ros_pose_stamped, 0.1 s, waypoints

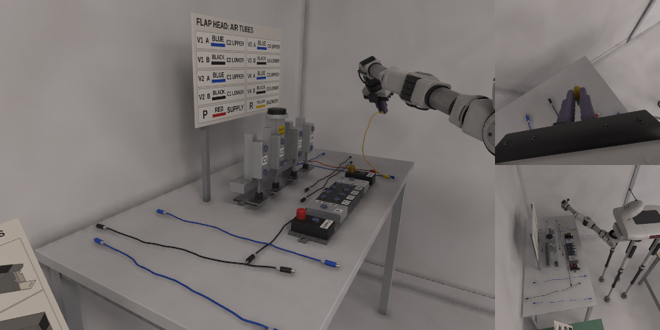R 640 -679 1109, -21 -56 -80, -93 36 0, 11. Base. Camera 350 891 1300, 50 -82 -28, -85 -53 1
pose: {position: {x: 0.6400, y: -0.6791, z: 1.1090}, orientation: {x: 0.537, y: -0.783, z: 0.178, w: 0.258}}
gripper: {position: 0.0105}
base: {forward: 0.0000, left: 0.0000, turn_left: 0.000}

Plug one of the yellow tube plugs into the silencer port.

pose: {position: {x: 0.6315, y: -0.6633, z: 1.1055}, orientation: {x: 0.518, y: -0.810, z: 0.148, w: 0.231}}
gripper: {position: 0.0000}
base: {forward: 0.0003, left: -0.0001, turn_left: 0.001}
